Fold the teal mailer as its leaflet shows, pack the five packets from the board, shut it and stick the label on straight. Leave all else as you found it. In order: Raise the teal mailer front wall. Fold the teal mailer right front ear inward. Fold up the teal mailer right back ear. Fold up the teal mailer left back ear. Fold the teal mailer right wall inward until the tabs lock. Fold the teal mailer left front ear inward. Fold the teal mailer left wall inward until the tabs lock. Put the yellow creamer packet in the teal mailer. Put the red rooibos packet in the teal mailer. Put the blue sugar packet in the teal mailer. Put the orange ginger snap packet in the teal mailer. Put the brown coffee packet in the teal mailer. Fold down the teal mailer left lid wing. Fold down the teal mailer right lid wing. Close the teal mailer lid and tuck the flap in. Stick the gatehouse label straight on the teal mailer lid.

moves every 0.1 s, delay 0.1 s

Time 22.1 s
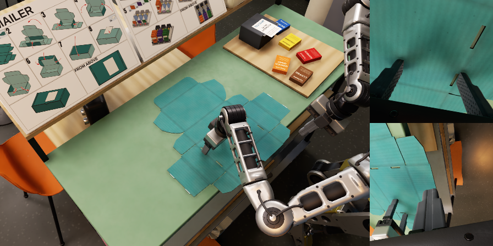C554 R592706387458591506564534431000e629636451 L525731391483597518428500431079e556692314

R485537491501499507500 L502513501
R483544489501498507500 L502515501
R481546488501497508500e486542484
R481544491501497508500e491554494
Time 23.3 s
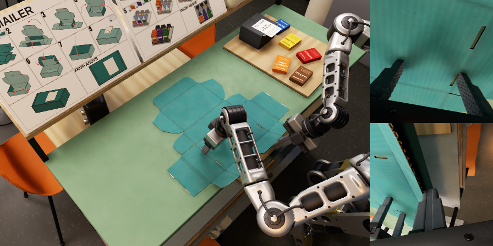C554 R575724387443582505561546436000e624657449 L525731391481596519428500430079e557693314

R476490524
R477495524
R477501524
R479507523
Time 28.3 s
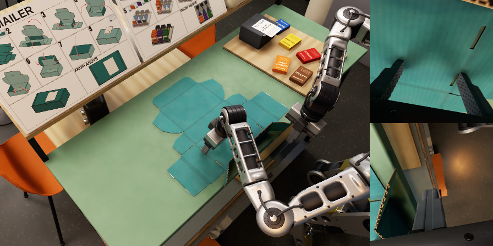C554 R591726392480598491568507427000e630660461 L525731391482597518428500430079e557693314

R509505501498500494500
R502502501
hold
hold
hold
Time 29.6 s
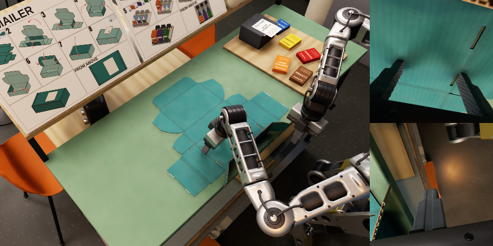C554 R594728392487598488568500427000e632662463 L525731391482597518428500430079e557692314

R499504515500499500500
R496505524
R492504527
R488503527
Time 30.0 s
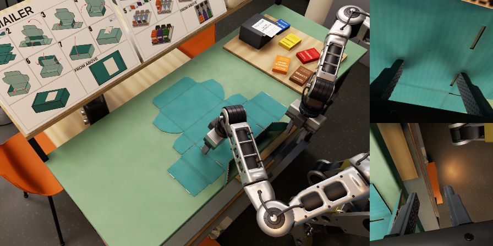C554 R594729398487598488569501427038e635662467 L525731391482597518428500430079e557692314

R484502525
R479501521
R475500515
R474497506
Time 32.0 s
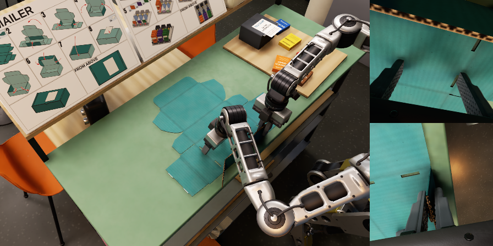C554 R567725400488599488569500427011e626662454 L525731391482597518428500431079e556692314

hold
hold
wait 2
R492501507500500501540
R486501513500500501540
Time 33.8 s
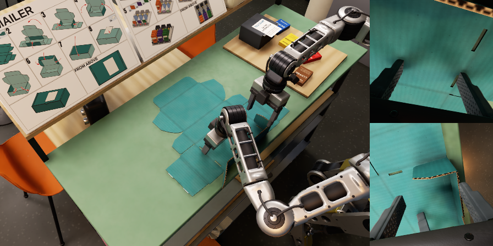C554 R563711408486598488563500422080e628656458 L525731391482597518428500431079e556692314

R496501515499518499500e505494506
R496501516499518499500
R496500516498518499500
R496501516498518499500
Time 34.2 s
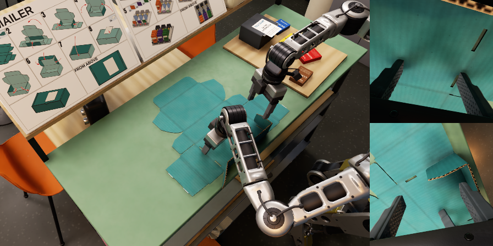C554 R562710415484598490540497408080e631654461 L525731391482597518428500431079e556693314

R496501515499518499500
R496501515499518500500
R495501516499518500500
R495502516498517499500
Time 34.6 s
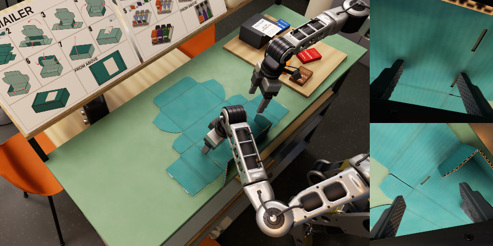C554 R561709422482598493513495401080e632654463 L525731391482597518428500431079e556693314

R495503515498517499500
R495504514499518500500
R494505515499518500500e502497502
R493507515499518501500
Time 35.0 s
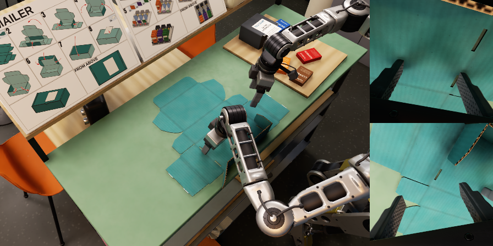C554 R560710428481598495485492401080e633654464 L525731391482597518428500431079e556693314

R493508514499518501500
R492510513499518501500
R490511513499517501500
R490513512499517502500
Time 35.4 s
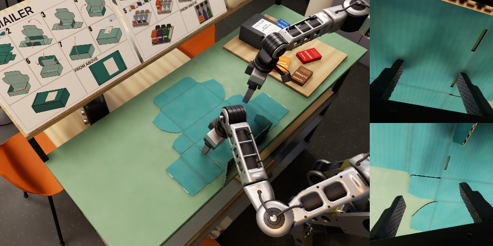C554 R557713435479598499458490410080e633655465 L525731391482597518428500431079e556692314

R489515512499518502500
R489515511499517502500
R490513510499515502500
R492511508499512501500
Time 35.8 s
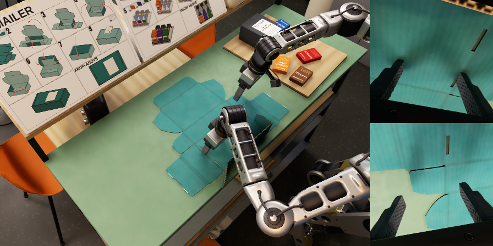C554 R553719440477597504436487424080e632658463 L525731391482597518428500431079e556692314

R495506504
R498502501500501500500
hold
hold
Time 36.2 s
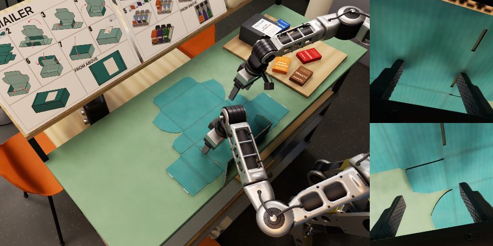C554 R551722442476597505429486431080e631660462 L525731391482597518428500431079e556692314

R499511499502501499500
R499520498503501497500e493506490
R500523497503501496500e492507488
R500521498503501496500
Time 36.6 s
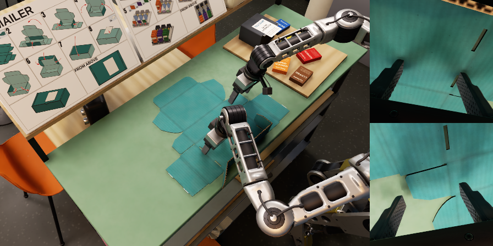C554 R551727441479597509427490432080e630661460 L525731391482597518428500431079e556692314

R500514499502501498500
R499505499
R497504497
R495504495
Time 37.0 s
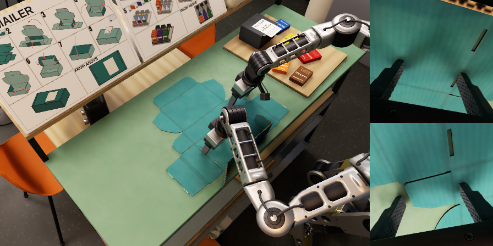C554 R551730441481598512427494432081e628663457 L525731391482597518428500431079e556692314

R493504493499500500500
R492504492
hold
R496502496
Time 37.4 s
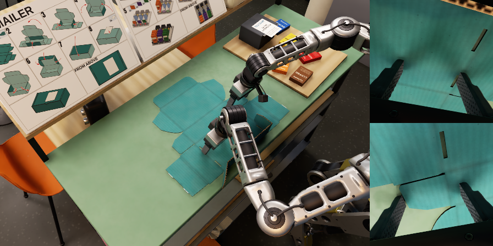C554 R550731439483598513426496433081e626664454 L525731391482597518428500431079e556692314

R496498496
R495492495
R494487494
R494488494
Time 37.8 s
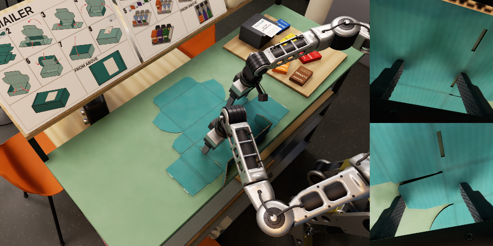C554 R549728439483598513426496433082e626663453 L525731391482597518428499431079e556692314

R498494499
R504502503
R505512505498500502500
R502517504
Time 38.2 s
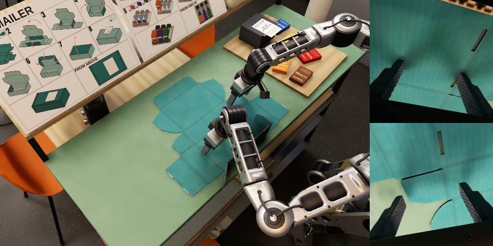C554 R550727439481598512427494432080e627662455 L525731391482597518428500431079e556692314

R497513499499500501500
R493504496499500501500
R492496495495500505500e504496506
R493488495491499509500
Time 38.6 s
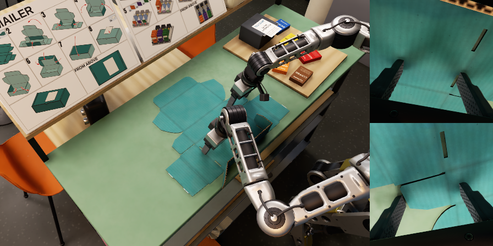C554 R550730439479597510426491433081e628664456 L525731391482597518428500431079e556692314

R493482494490499510500
R489482491492500508500
R485486487
R482490482498499503500
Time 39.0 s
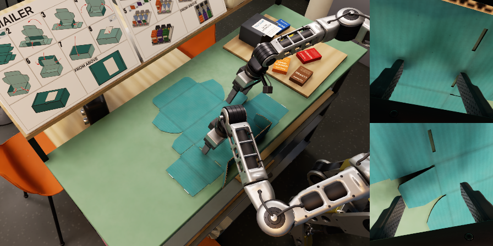C554 R548723438469595500428477435083e632662463 L525731391482597518428499431078e556692314

R479493478499499504500
R480496483499501505500
R480496485499501508500
R480496485498502510500
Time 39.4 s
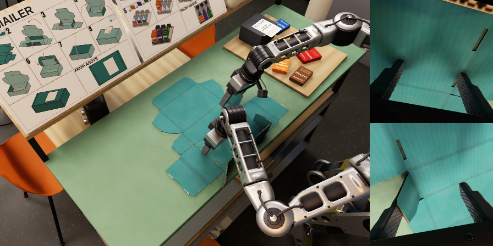C554 R540720430464593500429472435080e627661456 L525731391482597518428500430079e556692314

R481500486498503512500e497501496
R482506486498502512500e500504498
R486514488497501509500e499509497
R490517491497501505500
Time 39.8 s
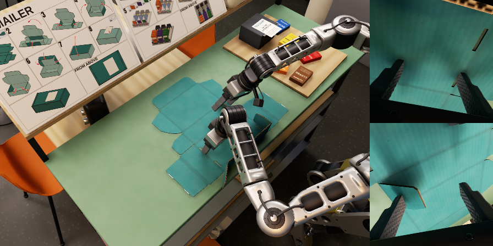C554 R533721424449586499433459438080e626662454 L525731391482597518428500430079e556692314

R495512496
R498505499
hold
R499501500
R499491499501499498500
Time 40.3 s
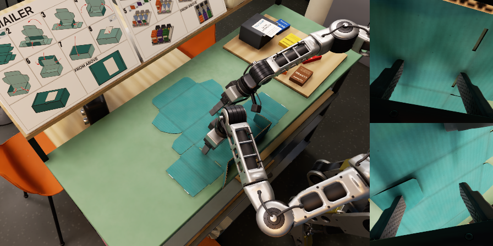C554 R531724423446584498434456439080e626665452 L525731391482597518428500430079e556693314

R502482496502499496500
R517487490504500493500
R534498486505500490500
R539505488506499489500e503485506
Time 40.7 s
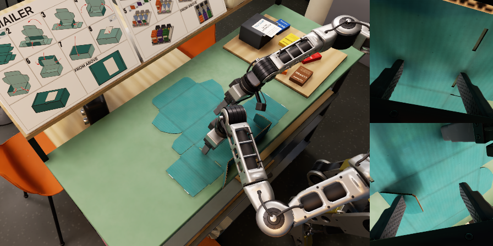C554 R537718419453588501431464437080e625661452 L525731391482597518428500430079e556693314

R537509492507499487500e501488501
R531512499509500486500
R524515505510500486500
R517519508509500488500
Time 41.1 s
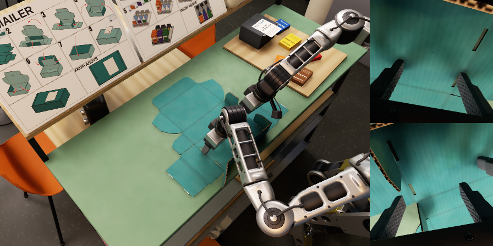C554 R552722416470595512427485433080e626656453 L525731391482597518428500430079e556692314

R513523507507500490500
R507524504504500494500
R502521501
R500514501
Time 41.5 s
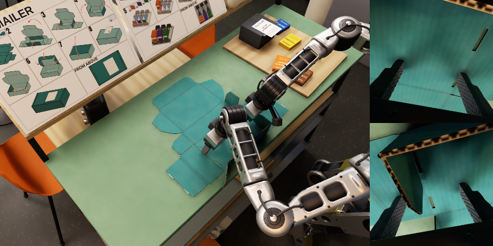C554 R557730419481596520426500433080e624660449 L525731391482597518428500431079e556692314

hold
hold
R499516501 L500503499499501498471
R499518501 L494493498
L479486499500501498500
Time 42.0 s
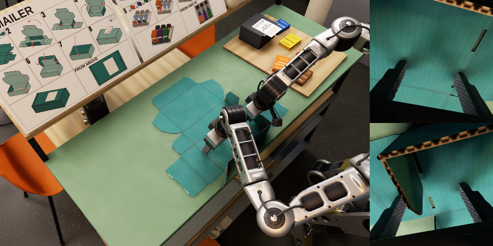C554 R557730419481596521426500433080e624660449 L525730391483597518428500431056e556692314

L465485499501500497500
L457492499502500496500
L454499499502501495500
L455504499502500495500
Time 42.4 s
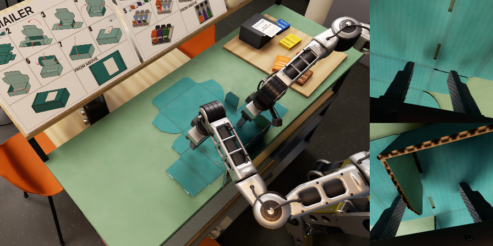C554 R557730419481596521426500433080e624660449 L510725390488597520427505431050e554689318

L460508500501500496500
L475515500
L490519501
L497514501
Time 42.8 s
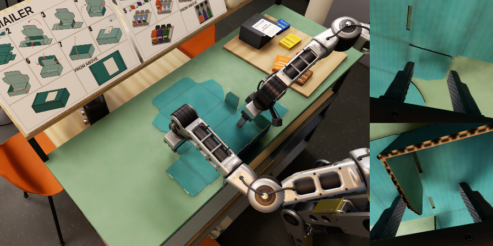C554 R557730419481596521426500433080e624660449 L497729389493597521428510432050e551687328

L499507502
L501503503
L503503505
L504503506
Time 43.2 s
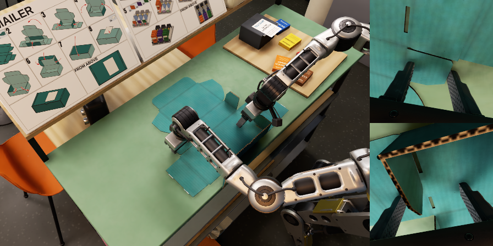C554 R557730419481596521426500433080e624660449 L497731390492597521428509432051e551688328

L505503507
L505502507
L505501507
L506497507
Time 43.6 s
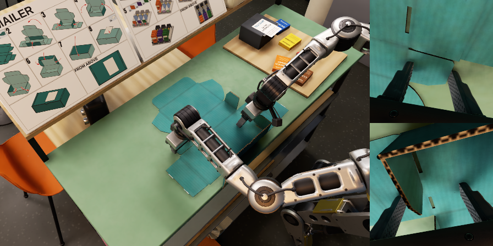C554 R557730419481596521426500433080e624660449 L497731390491597520428507431052e552688328

L507492508
L508489509
L508490509502500497507
L503498505502500497500
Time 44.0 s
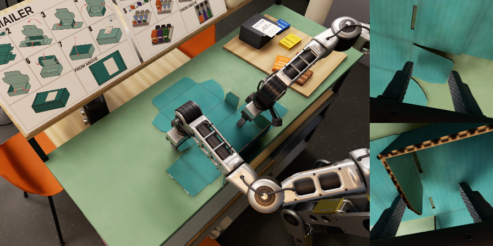C554 R557730419481596521426500433080e624660449 L498726390490597520428507431053e551687328

L497507500
L496515498502501497500
L497519500
L501514503501500498515
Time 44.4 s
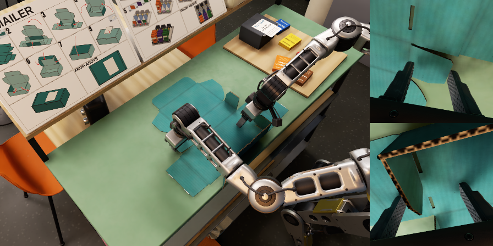C554 R557730419481596521426500433080e624660449 L497728390492597522427510432050e551687328

L504505507501500498500
L504494507504500495484
L504486506508500491500
L507484508508500491500
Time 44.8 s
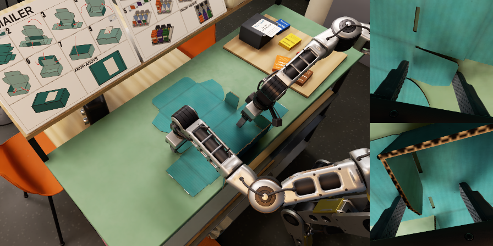C554 R557730419481596521426500433080e624660449 L498728390496596526429515431053e552688328

L515488515505501493500
L519493519502501496500
L518498520499501499500
L513502515492501502500
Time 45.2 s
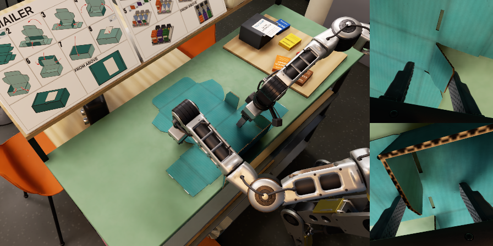C554 R557730419481596521426500433080e624660449 L504721396502595531429523433050e551687329

L510504512487501504500
L508505511485500506500
L506505509486500506500
L503503505492501503500
